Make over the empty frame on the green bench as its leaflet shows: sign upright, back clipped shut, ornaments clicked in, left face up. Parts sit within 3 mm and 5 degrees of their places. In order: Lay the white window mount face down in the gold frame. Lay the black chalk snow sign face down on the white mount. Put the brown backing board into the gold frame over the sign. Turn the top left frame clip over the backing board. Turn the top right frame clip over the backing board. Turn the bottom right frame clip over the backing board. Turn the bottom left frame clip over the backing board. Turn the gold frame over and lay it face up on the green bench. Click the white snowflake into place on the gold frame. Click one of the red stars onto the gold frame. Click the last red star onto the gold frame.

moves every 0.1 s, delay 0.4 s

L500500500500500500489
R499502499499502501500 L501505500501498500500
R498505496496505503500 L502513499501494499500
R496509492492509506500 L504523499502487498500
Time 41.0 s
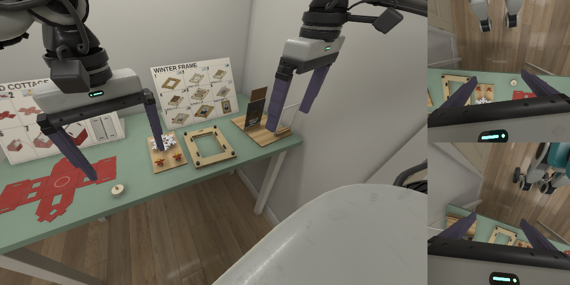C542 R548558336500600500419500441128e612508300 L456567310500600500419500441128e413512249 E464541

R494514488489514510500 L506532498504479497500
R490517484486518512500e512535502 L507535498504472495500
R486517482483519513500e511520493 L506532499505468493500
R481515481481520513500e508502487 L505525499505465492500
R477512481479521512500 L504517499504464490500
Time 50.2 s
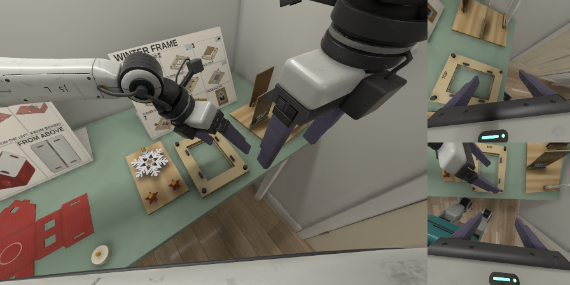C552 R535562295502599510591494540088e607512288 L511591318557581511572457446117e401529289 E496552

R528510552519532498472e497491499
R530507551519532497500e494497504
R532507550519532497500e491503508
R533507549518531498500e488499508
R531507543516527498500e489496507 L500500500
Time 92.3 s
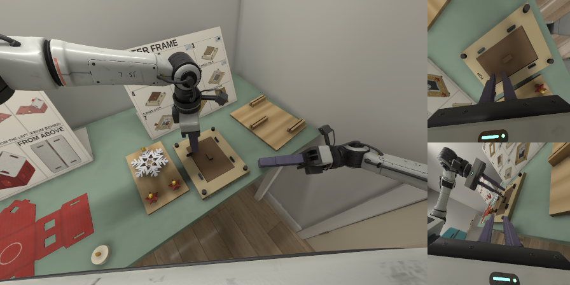C552 R536609314401515500514592537026e630560256 L487613333500600500501500400019e422525297 E496552

L519500515501536500500
L513501510501524500500
L506500505501513500500
L502500502
hold
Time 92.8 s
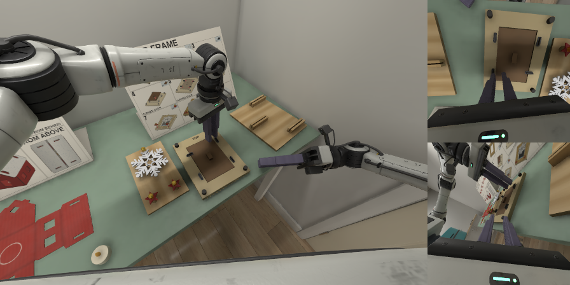C552 R536609314401515500514592537026e630560256 L501613344500600500421500439019e442532300 E496552

L500500500
hold
L501504498
L502508497499500500500
L502510497
L501509498500500500482
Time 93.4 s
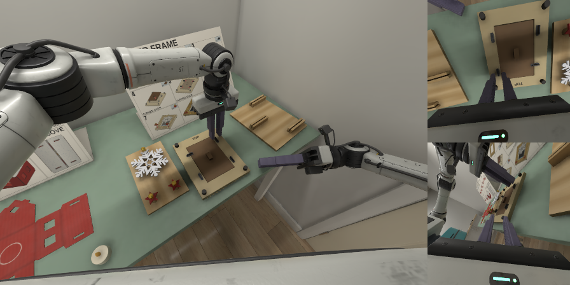C552 R536609314401515500514592537026e630560256 L503613345500600500414500448019e444533300 E496552

hold
L500502500
L500500500
L500501500
L500505500
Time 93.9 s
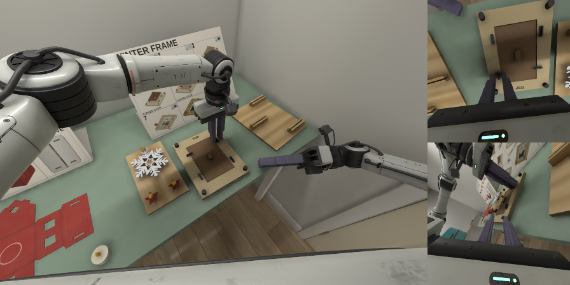C552 R536609314401515500514592537026e630560256 L503617344500600500414500448008e445535300 E496552

L500509500500498500500
L499510499500489500500
L499510498500477500500e498500501
L498510497499463500500e497500500
Re500501500 L498510496499452500500e497499500
L499510496500447500500
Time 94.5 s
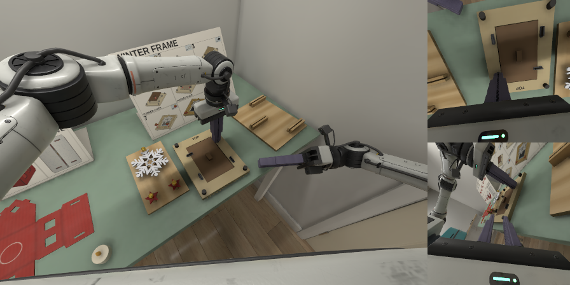C552 R536609314401515500514592537026e630561256 L503617345500600500418500443002e445535301 E496552

L500510495500446499500
L501510495500446499500
L502510495499448499500
L502510496499457499500
L502510497500469499500
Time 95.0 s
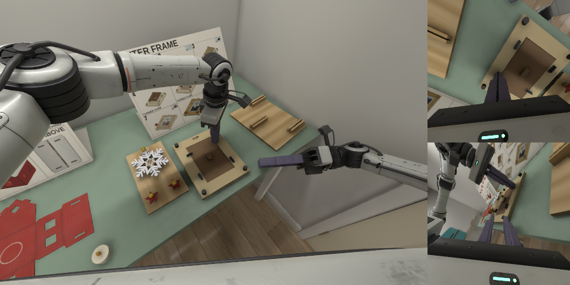C552 R536609314401515500514592537026e630561256 L503617343500600501479501402003e444533301 E496552

L502506498500482499500
L501502499500493499516
hold
L501501499
hold
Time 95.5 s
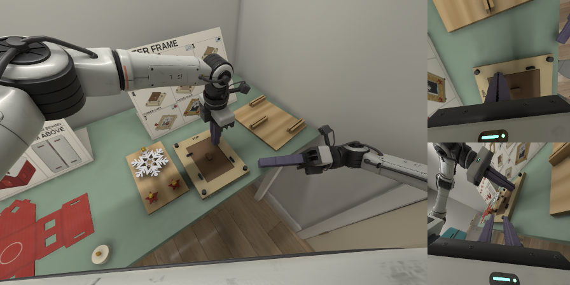C552 R536609314401515500514592537026e630561256 L503617341500600501553501415003e443531300 E496552

hold
hold
L500500500500500500500
L500496500500503500500
L499492498500509500500
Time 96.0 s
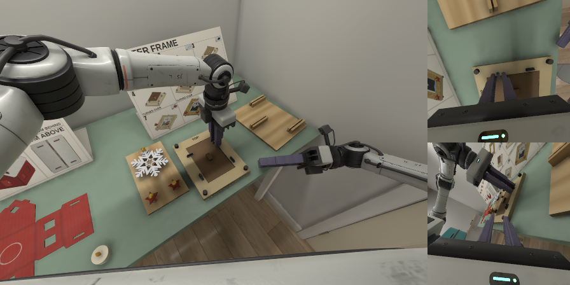C552 R536609314401515500514592537026e630561256 L503617341500600500554500416019e443530300 E496552

L496490490500519500500
L494491481500530500500
L491495471500540500500
L488498464500547501500e476491497
L486500461499549501500e476492496
L486500460499549501500e477496496
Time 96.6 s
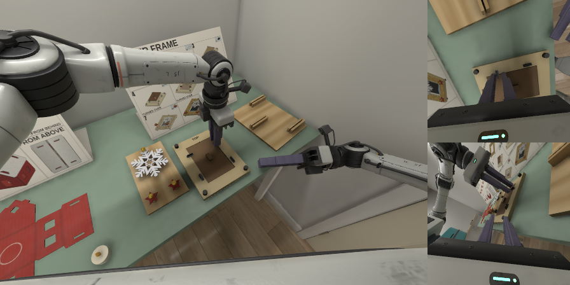C552 R536609314401515500514592537026e630561256 L502614338500600501535500406019e438528300 E496552

L487500461499549500500e477496495
L488501463499546500500
L490501471499536501500
L493500480499525501500
L497500490499513501500
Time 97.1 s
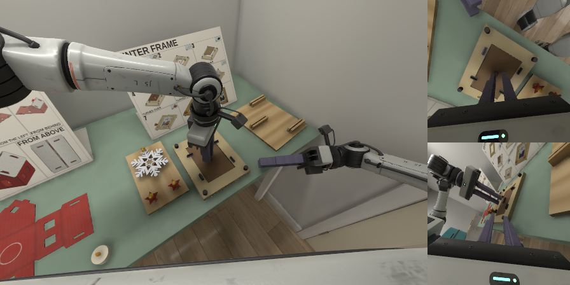C552 R536609314401515500514592537026e630561256 L496613320500600501458501409019e427525298 E496552

L499500497
hold
hold
L500505500500498500500
L500509500500498499500
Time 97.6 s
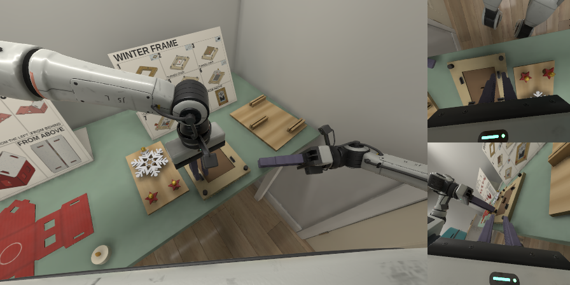C552 R536609314401515500514592537026e630561256 L491613306500600500414500449019e420523296 E496552

L501510500500498499500
L500509500500498500482
L500506500
hold
hold
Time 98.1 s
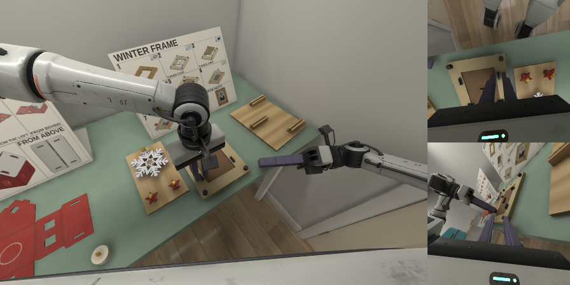C552 R536609314401515500514592537026e630561256 L491615306500600500415500447019e420525297 E496552

hold
L500504501
L500508500500498500500
L501508500500489500500
L502508501499478500500
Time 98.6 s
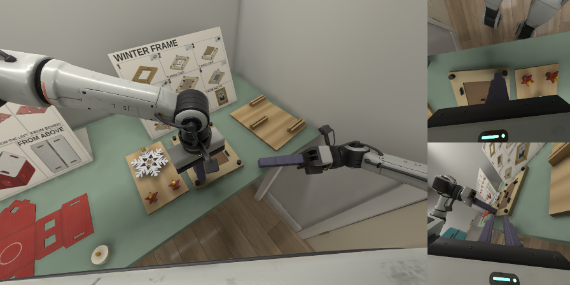C552 R536609314401515500514592537026e630561256 L491617306500600500416500446000e421526297 E496552

L503508502499463499500
L503508503500452499500e503502501
L503508503500448499500e504501501
L503508503500447499500e503502501
L501508503499446499500e503503501
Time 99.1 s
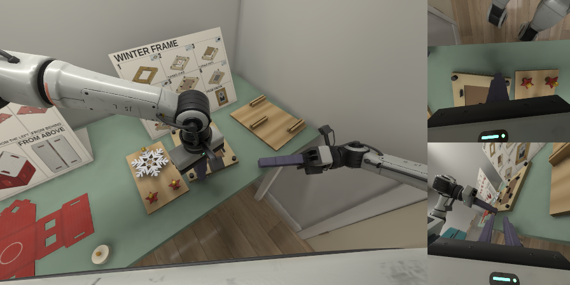C552 R536609314401515500514592537026e630561256 L492618307500600500431500428000e421527297 E496552

L500508503500448499500
L500508504500457500500
L500508503500469500500
L499504503501483500500
L498500502501493500518
